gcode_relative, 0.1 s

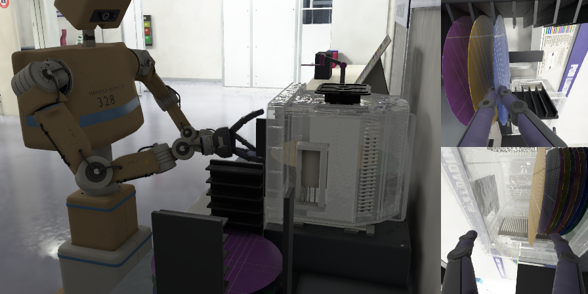R 595 -23 1105, 92 37 12, 12 5 -99, 126, tips 0 -74 146, 0 74 147. L 457 418 945, 98 -21 1, -1 1 100, 0, tips 0 -22 144, 0 -33 158. Base. Camera 885 -1255 1455, -31 91 -29, 95 32 -2

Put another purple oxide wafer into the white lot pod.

T1 G91 G1 X-2.1 Y0.3 Z6.6 A0.8 B-1.5 C0.2 S126.1
T2 G91 G1 X-3.5 Y0.3 Z4.3 A0.1 B-1.0 C0.0 S0.0
T2 M100 (thumb) 0.0 -1.1 -1.1
T2 M100 (index) 0.0 2.9 -1.0
